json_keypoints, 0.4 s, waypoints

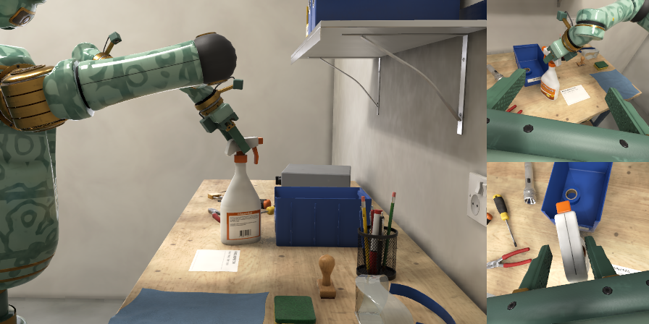R 558 -212 247, 55 -22 -81, -35 -94 1, 46. L 433 54 408, 24 -92 -32, -97 -23 -5, 110. Camera -305 -1157 392, 67 73 -14, 73 -68 0
{"right": {"points": [492.2, -185.5, 343.5, 569.8, -180.7, 246.4, 546.4, -242.5, 247.1]}, "left": {"points": [404.7, 164.2, 446.9, 369.9, 39.0, 405.4, 496.2, 69.3, 411.6]}}

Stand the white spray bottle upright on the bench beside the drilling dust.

{"right": {"points": [489.2, -183.9, 346.7, 568.4, -174.8, 249.3, 541.6, -245.7, 250.4]}, "left": {"points": [404.7, 164.2, 446.7, 369.9, 39.0, 405.2, 496.2, 69.3, 411.4]}}
